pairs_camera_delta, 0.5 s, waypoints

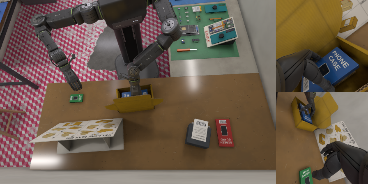R -375 -48 1085, -1 54 84, 63 65 -42, 55, tips 13 5 104, 18 73 105, 3 73 105, -11 74 102, -23 76 91. L -23 34 1100, 4 40 92, -11 -91 40, 80, tips 12 10 103, 17 -83 106, 3 -81 105, -11 -82 102, -23 -90 84. Base. Camera 1089, -11 -37 -92

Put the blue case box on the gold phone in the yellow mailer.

R: position x=+0 y=+0 z=+0 grip=-1 thumb thumb_x=+0 thumb_y=+0 thumb_z=+0 index index_x=-1 index_y=+0 index_z=+1 middle middle_x=+0 middle_y=-1 middle_z=+0 ring ring_x=+0 ring_y=+0 ring_z=+0 little little_x=+0 little_y=+0 little_z=+0 | L: position x=+5 y=+17 z=+37 rotation rx=-0.3 ry=+0.0 rz=+0.0 grip=-14 thumb thumb_x=+0 thumb_y=-3 thumb_z=+1 index index_x=+0 index_y=+1 index_z=+0 middle middle_x=+0 middle_y=+1 middle_z=+0 ring ring_x=+0 ring_y=+1 ring_z=+0 | base forward=+0 left=+0 turn_left=+0.0
